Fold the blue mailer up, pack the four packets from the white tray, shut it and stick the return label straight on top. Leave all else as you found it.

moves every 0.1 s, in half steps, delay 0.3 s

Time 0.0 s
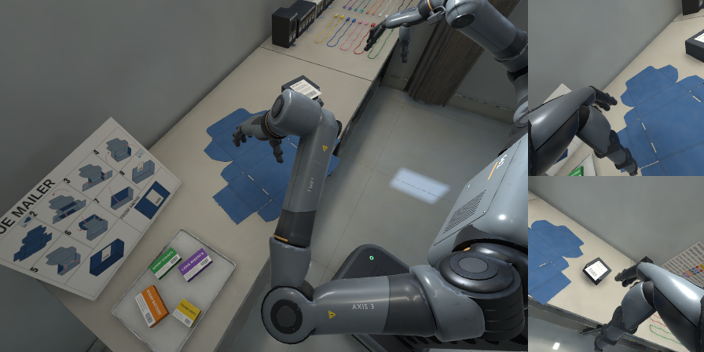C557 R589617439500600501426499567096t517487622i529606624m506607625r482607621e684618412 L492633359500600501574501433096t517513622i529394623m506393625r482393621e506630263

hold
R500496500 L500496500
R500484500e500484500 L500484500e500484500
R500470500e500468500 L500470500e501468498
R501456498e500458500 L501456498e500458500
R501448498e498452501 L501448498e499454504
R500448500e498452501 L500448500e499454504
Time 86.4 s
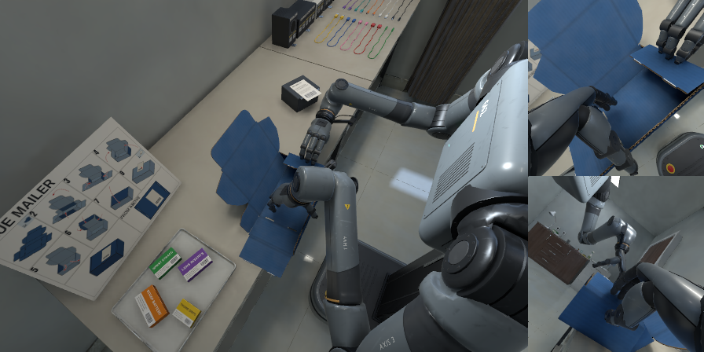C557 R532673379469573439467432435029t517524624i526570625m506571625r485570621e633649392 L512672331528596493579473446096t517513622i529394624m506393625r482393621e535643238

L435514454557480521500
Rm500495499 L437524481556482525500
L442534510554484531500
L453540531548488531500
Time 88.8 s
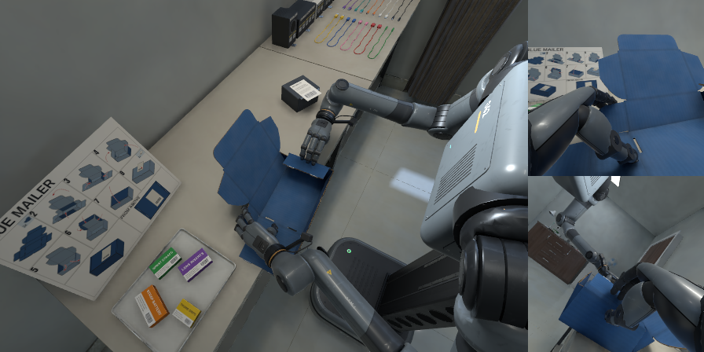C557 R533673378469573440467432435028t517524624i526570625m506569624r485570621e633649392 L487684328496572569586537466082t523502624i529394623m506412625r484414621e571644225

L509522506499508502500t496468498i498523506m500513499
Rm500496500 L511524507499510504500t497465495i498526506m500512499
Rm500498501 L512520503498510501500t500472492i498526504m500515498r500501500
Rm500500501 L512516501498510499500t498521501i498517498m500495501r501507500
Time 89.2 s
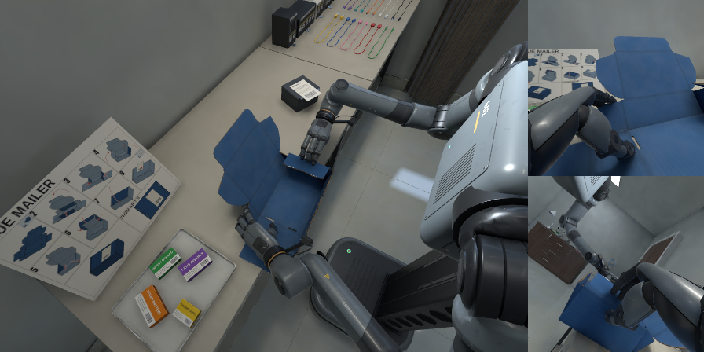C557 R533673378469573439467432435028t517524624i526570625m506569624r485570621e633649392 L488685328498571571583540462068t521488625i529392623m506415624r484410621e568642222

Rm500500501 L510512501498510499500t497530502i499513496
L508514502t496536503i499510496
Rm500501501 L504512501t496526500i500505497r500502500
R499500502m500501500 L500500500500500500500t495528500i500501499
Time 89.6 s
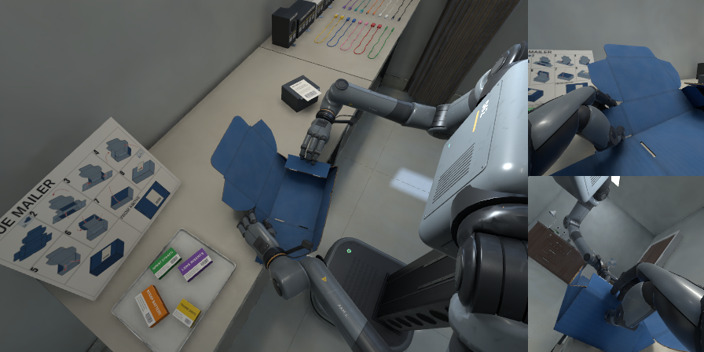C557 R533674379469573440466432435028t517524624i526570625m506567624r485570621e634649392 L490687329502570571580542457036t519471622i527413626m506424624r484413621e563640219

Rm500501500 Lt494529499i500499500
R498502499m500501500 Lt493527498i500496501
Rm500501500 Lt492525497i501493501
Lt491524497i501491501
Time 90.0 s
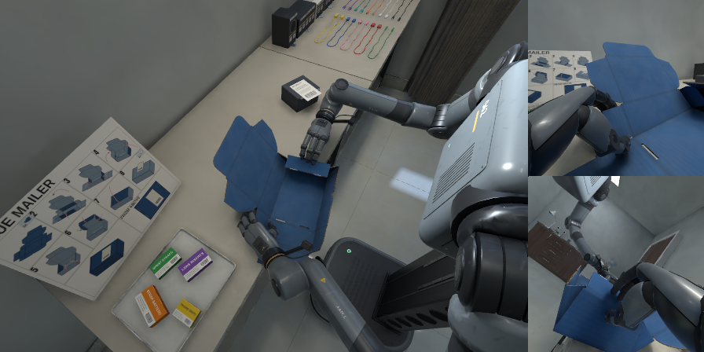C557 R533673379469573440466432435029t517524624i526570625m506568625r485570621e634649392 L489685329502570571579542456046t521484623i526424622m506417625r484416621e561639218

Rm500501501 L502510501i501489501
Rm500501501 L506516500496508501500t490522497i501488501
Rm500502501 L513522499492516500500t490521497i501488501
R498502499 L515524500490516499500t489520496i501489500
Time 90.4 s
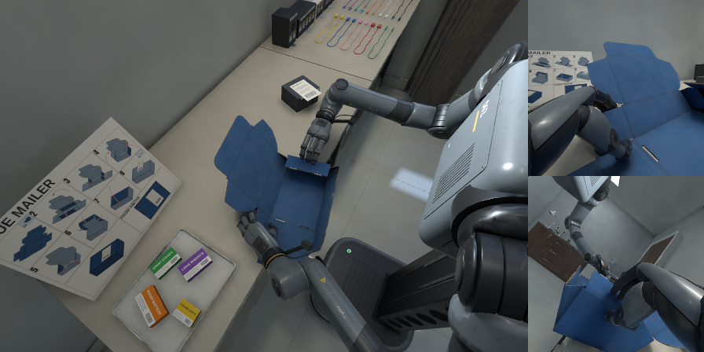C557 R533673379469573439466432435029t517524624i526570625m506569624r485570621e634649392 L489685329502570572580542457050t520487623i526424623m506417625r484416621e562639218

Lt488518497i501492500
Lt488516497
Lt487514498i500497500
hold
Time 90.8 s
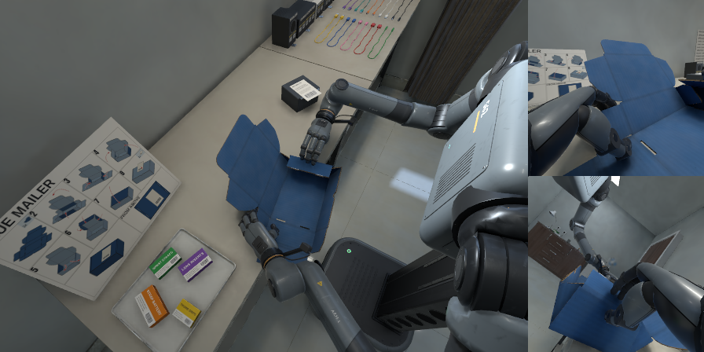C557 R533673378469573439466432435029t517524624i526570625m506570625r485570621e634649392 L491686329508571570577540450053t521486622i527414625m506417625r484416621e555635215

Rm500499500 Lt487514499i500500499
Lt486514499
Li500501500
R499504502500502500500 L497518505495506503500i500501500
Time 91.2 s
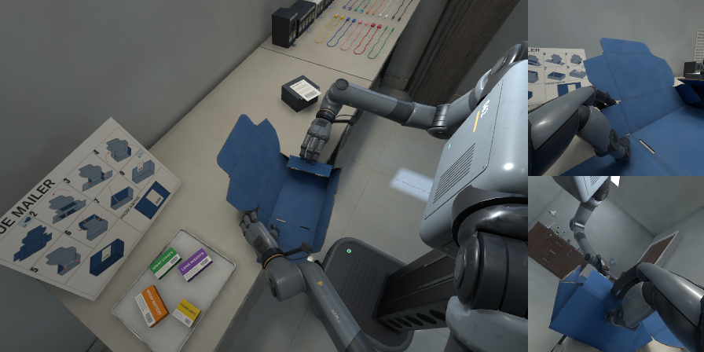C557 R533673379469573439466432435030t517524624i526570625m506571625r485570621e634649392 L491686329508572569577540450054t520485620i527412625m506417625r484416621e555635215

R503504505i500499500 L487518511495510503500t485514498i500502500
R502504507500504500500 L481520516495514503500
R500504508m500498499 L477520517495514503500
R500504508501504498500 L477520517495514503500t486513499
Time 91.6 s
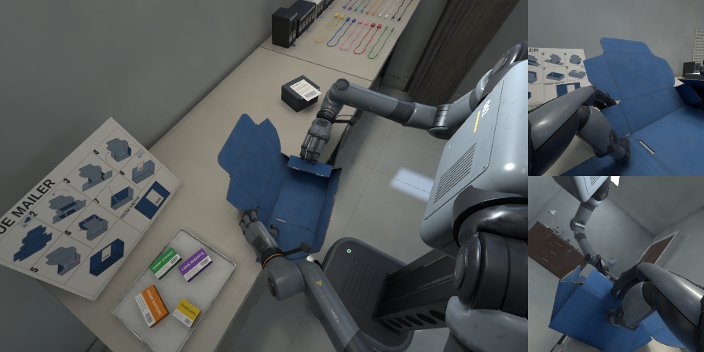C557 R533673379468573440466432435030t517524624i526570625m506571625r485570621e634649392 L491686329509572569576540448053t519485620i527415625m506417625r484416621e554635215

R500504506501504498500 L478520515497512503500t486512499i500500501
R500504506500504500500 L479520515497512503500
R500506506500504500500 L479522517497512503500
R500506506500504500500 L477522517497512503500t486511499
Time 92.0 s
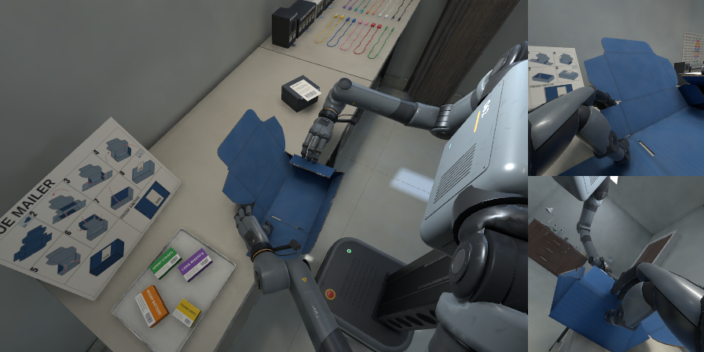C557 R534673380467573441464432436029t517524624i526570625m506569624r485570621e636649391 L487686333515572568571540442053t518487619i527417624m506417625r484416621e540631216

R500504508501504498500 L477522517495512503500i500500499
R500504506m500500501 L482524512495510503500
Lt486510499
L496522499
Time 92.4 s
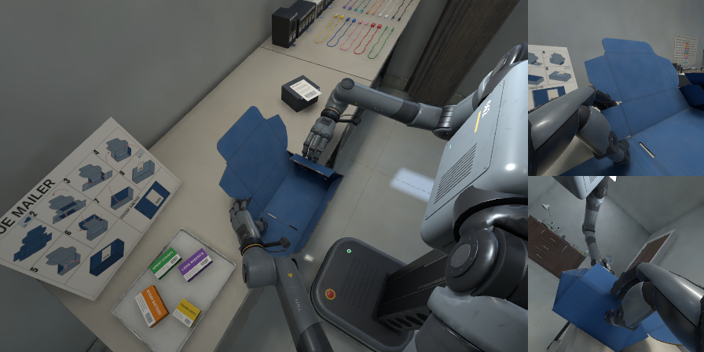C557 R535674381465573442463432437029t517524624i526570625m506569624r485570621e637649391 L483686337521572567566540436055t518488619i527417625m506417625r484416621e529626219

L497522497499500504500i500498500
Lt485511499
Li500497500
Lt485514499i501494500m500496500r500497500
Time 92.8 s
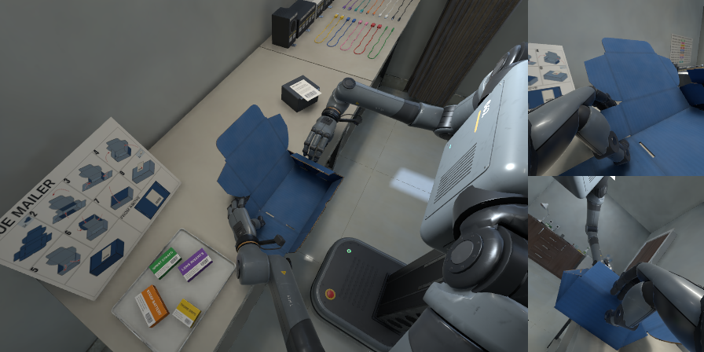C557 R536674382465573442462432437029t517524624i526569625m506569625r485570621e638648391 L482686338523572565564539434054t518488619i527418625m506417625r484416621e523623221

Rm500501500 L493518496498500499500t485519499i501486500m500491500r499491500
L491514494499500496500t485522498i502484499m500490500r499490500
L490508491500500494500i502483498
L490504489500500494500t486523497i502484497
R496502499500500500500 L496504491500498492500t487521497i502484497
